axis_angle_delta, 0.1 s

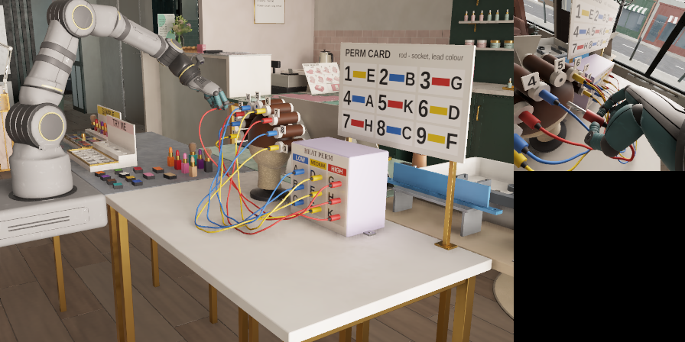R 566 46 268, 47 6 -88, 11 -99 0, 3, tips 16 27 90, 16 49 92, 6 38 52. Base. Camera -204 -1298 486, 53 81 -25, 83 -55 0

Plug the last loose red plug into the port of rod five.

position: 2.0 -2.9 -0.5; rotation: -0.01 0.00 -1.00 6.5; gripper: 0.0; thumb: 0.1 0.2 -0.1; index: 0.0 -0.3 -0.2; middle: 0.0 -0.1 0.2
base: 0.0 0.0 0.0
